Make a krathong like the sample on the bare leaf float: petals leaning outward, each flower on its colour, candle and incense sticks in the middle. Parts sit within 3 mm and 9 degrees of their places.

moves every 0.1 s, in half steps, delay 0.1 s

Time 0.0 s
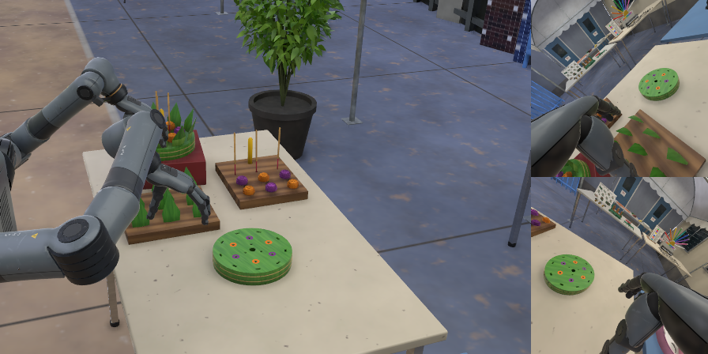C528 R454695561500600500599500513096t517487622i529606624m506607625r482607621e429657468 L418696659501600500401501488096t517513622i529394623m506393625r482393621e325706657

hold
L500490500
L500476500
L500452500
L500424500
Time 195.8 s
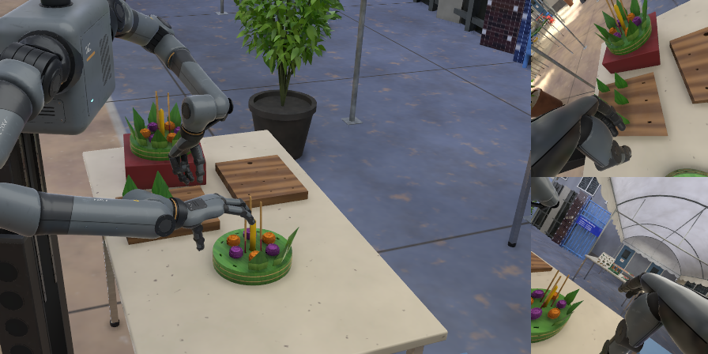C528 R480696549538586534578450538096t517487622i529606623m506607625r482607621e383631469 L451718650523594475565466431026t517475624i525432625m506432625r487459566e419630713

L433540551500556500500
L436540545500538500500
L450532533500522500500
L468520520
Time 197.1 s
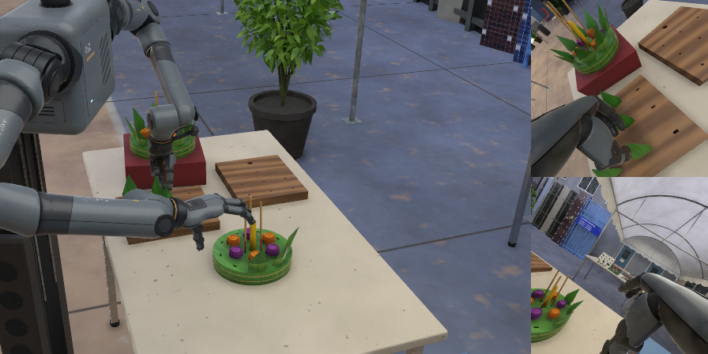C528 R480695549539586534578450538096t517487622i529606623m506607625r482607621e383631469 L435732660511594468532466412026t517475624i525432625m506432625r487459566e411628716

L508560477
L508558480
L504544485
L503528491
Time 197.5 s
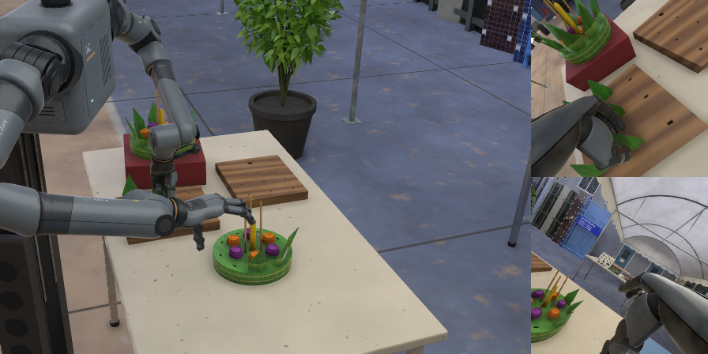C528 R480696549538586534578450538096t517487622i529606623m506607625r482607621e383631469 L437745656512594468532466412026t517475624i525432625m506432625r487459566e413639711

L501514494
hold
hold
Lt500497500i500503500m500503500
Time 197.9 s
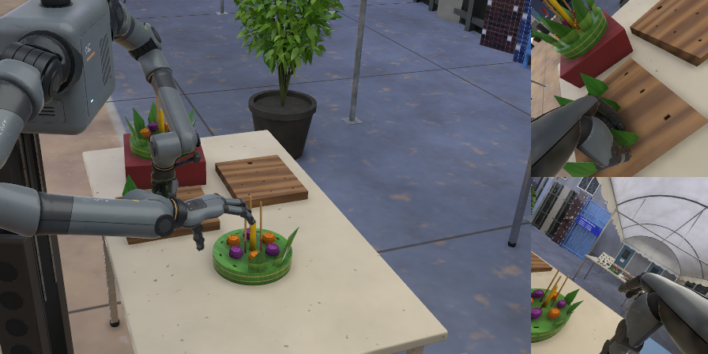C528 R480696549538586534578450538096t517487622i529606623m506607625r482607621e383631469 L437747655512594468532466412026t517475624i525432625m506432625r487459566e413640710

Lt500494500i500505500m500505500
Li500505500m500505500
Lt500495500i499505500m500506500
Lt500496500i500505500m500506500
Lt500496500i499505500m500506500
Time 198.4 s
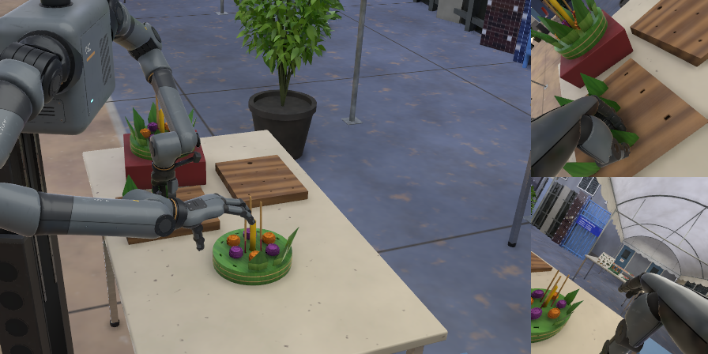C528 R480695549538586534578450538096t517487622i529606623m506607625r482607621e383631469 L437747655512594468532466412013t517468624i525438625m506439625r487459566e413640710

Lt500496500i499506500m500506500
Lt500495500i499506500m500506500
Lt500501500i499506500m500501500
Lt501494498i500503499m500503498
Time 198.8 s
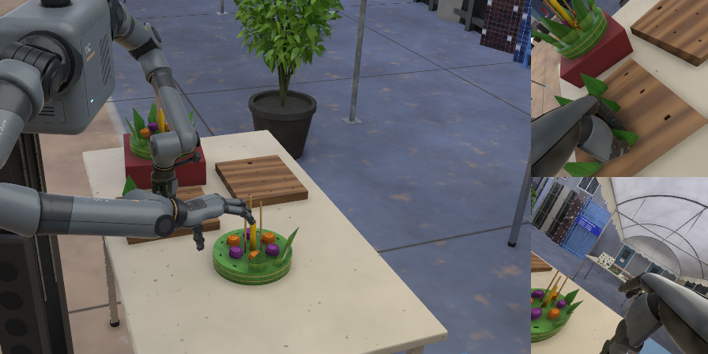C528 R480695549538586534578450538096t517487622i529606623m506607625r482607621e383631469 L437747655512594468532466412006t517466624i524444625m506445626r487459566e413640710

Lt502485495i500505497m500506496r500500498
L500500500t502478492i499507496m500508495r500500497
Lt502484495i500506497m500506497
Li499507497r500500497
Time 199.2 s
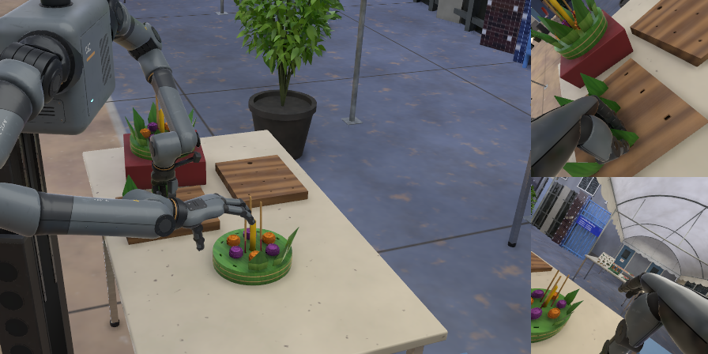C528 R480696549538586534578450538096t517487622i529606623m506607625r482607621e383631469 L437747655512594468532466412004t517465623i524444625m506445624r487459564e413640710

Lm500507497r500500497
Lt502485495i499508497
Lm500508496r500500497
L500498500t502484494
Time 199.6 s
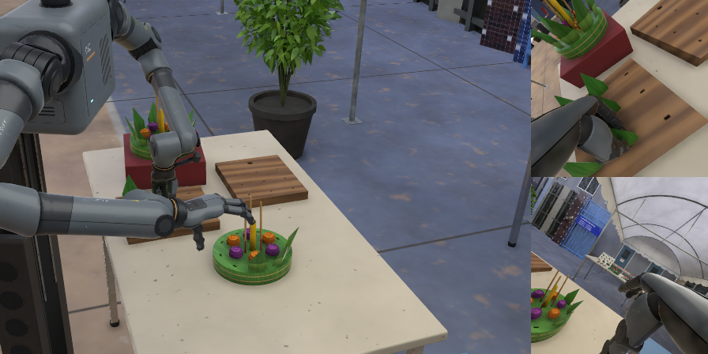C528 R480695549538586534578450538096t517487622i529606623m506607625r482607621e383631469 L437747655512594468532466412004t517465623i524444624m506445625r487459561e413640710

L500488503t502483494r500499497
L500474503i499509497
L500458503r500499498
L502448503t502483494m500509496r500499498
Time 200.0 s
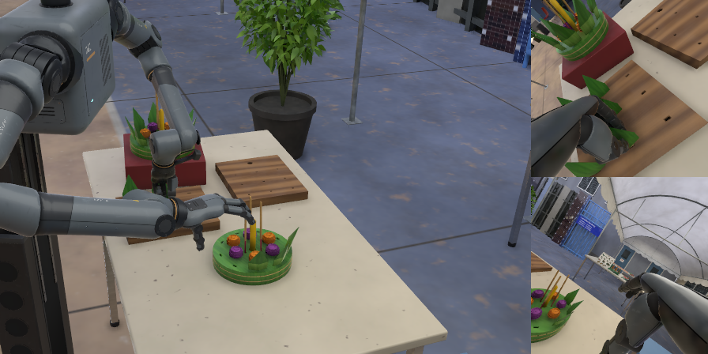C528 R480696549538586534578450538096t517487622i529606623m506607625r482607621e383631469 L437745655512594468532466412003t517464623i524444625m506445625r487459558e413639711

L516450499500502500500t502482494
L535458490500508500500t502480492i499511495m500510495r500499499
L567466480501522502500
L594472474503536500500
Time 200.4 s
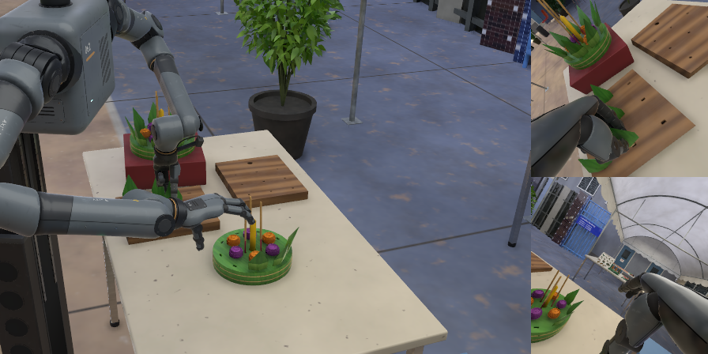C528 R480695549539586534578450538096t517487622i529606623m506607625r482607621e383631469 L442733654510594468528466410003t517464623i524444625m506445625r486457556e417633713

L611480467503548500500
L617488465503556500500
L620490465502560499500
L618492464503562498500
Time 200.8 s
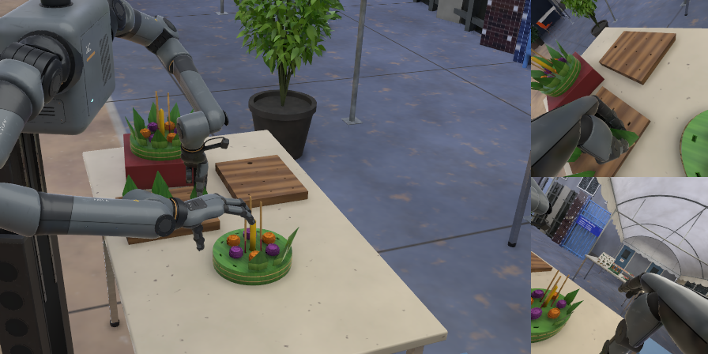C528 R480696549538586534578450538096t517487622i529606623m506607625r482607621e383631469 L465730647498595468493468405003t517464623i524444624m506445625r486457556e430636706

L617496462503560498500
L620500462503560498500
L620502462502560496500
L616504463500560497500
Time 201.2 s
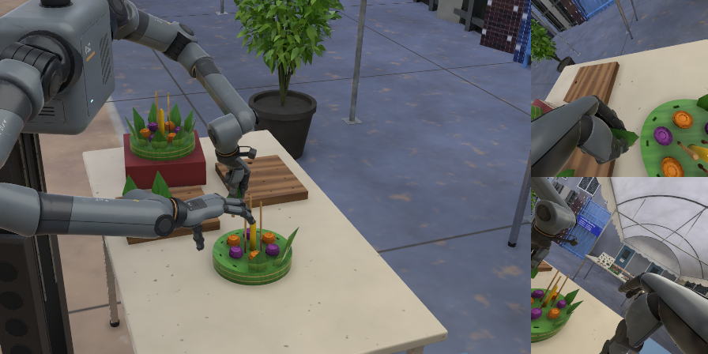C528 R480695549539586534578450538096t517487622i529606623m506607625r482607621e383631469 L491729639485596475452471417003t517464623i524444624m506445625r486457556e444637696

L608506466500550497500
L597510471500538497500
L573518478500522497500
L546524485500510497500
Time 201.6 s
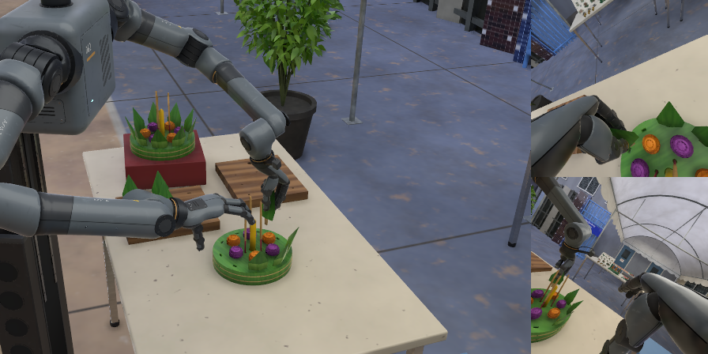C528 R480696549538586534578450538096t517487622i529606623m506607625r482607621e383631469 L513731632478596482427472438003t517464623i524444624m506445625r486457556e453638685

L521528492
L506528498
L498518501
hold
